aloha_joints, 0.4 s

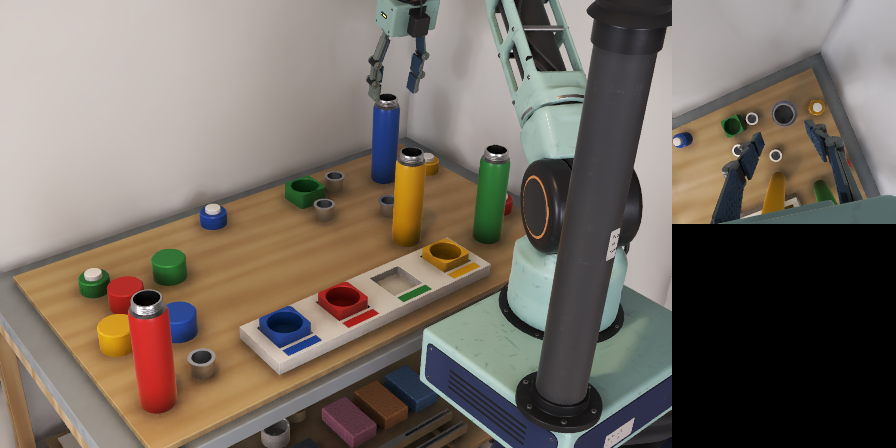R joints 27 51 4 54 -1 64 -16, 669 -286 226, 19 -3 -98, -15 -99 0, 73. Torso joints 389. Base. Camera -491 762 864, 67 -53 -52, -61 -79 1
[0.476, 0.898, 0.075, 0.944, -0.009, 1.118, -0.281, 0.53, 0.389, 0.000, 0.000, 0.000]

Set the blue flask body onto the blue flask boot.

[0.471, 0.972, 0.072, 0.814, -0.010, 1.161, -0.279, 0.53, 0.389, 0.000, 0.000, 0.000]
